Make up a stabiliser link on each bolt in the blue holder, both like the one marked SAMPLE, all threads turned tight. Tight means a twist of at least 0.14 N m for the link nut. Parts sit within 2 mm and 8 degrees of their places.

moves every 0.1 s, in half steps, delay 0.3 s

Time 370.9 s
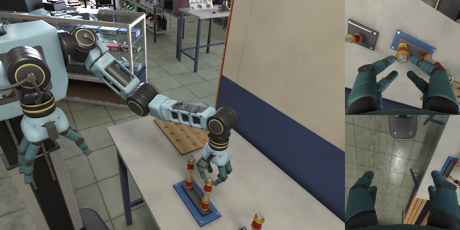C534 R440603353500600500574500567112t519434631i519566631m481566631r481434631e373561319 L542657391500600499421501561025t519521631i519479631m481481631r481519631e481613438

L496482500
L494466502503498501500
L489450509501482502500
L481444522501462502500
L465456541500424500500
L452472559500390500500e479544549
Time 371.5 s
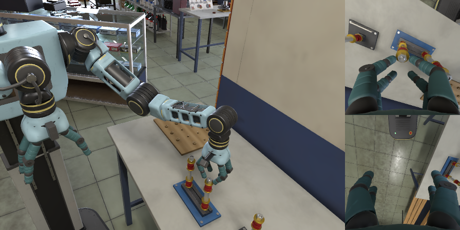C534 R440603353500600500574500567112t519434631i519566631m481566631r481434631e373561319 L542654391500600500420500560024t519520631i519480631m481480631r481519631e481612437

L440488569500364500500e491538594
L435496572500352500500e502522619
L430500568501350502500e505510623
L433502562499354503500e500502609
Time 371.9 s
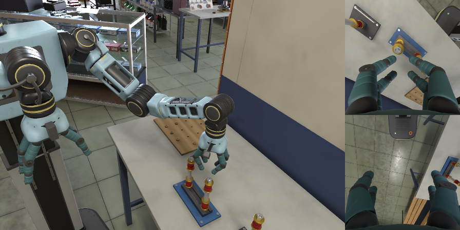C534 R440603353500600500574500567112t519434631i519566631m481566631r481434631e373561319 L538648396500600499405501532024t519520631i519480631m481480631r481519631e479616441

L441500552500368504500e496500588
L449500542499386503500e494498565
L460500530499410503500e494498546
L471500521499434503500e496498531
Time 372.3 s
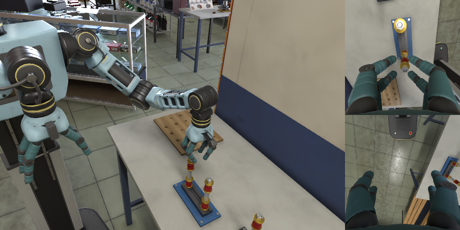C534 R440603353500600500574500567112t519434631i519566631m481566631r481434631e373561319 L528647407502600500411501454024t519520631i519480631m481480631r481520631e479620459

L483498514501460502500
L491498508501480502500
hold
hold
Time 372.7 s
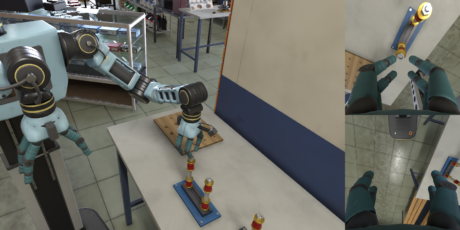C534 R440603353500600500574500567112t519434631i519566631m481566631r481434631e373561319 L522647412501600500447500415024t519520631i519480631m481480631r481520631e477620469

hold
L496498500
L496500500
L497506502500506500500
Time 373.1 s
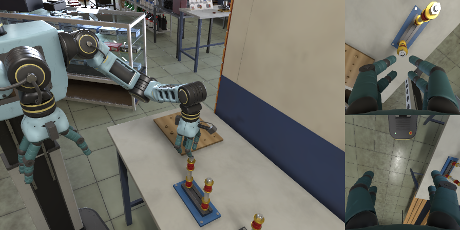C534 R440603353500600500574500567112t519434631i519566631m481566631r481434631e373561319 L521647413500600500455500411024t519520631i519480631m481480631r481520631e477619470

L498512504500514500500e506490513
L500518504500526500500e511480524
L499522506500532500500e515472531
L499526506500528500500e513474527
L498528504500520500500e510480522
L498524501e507486515
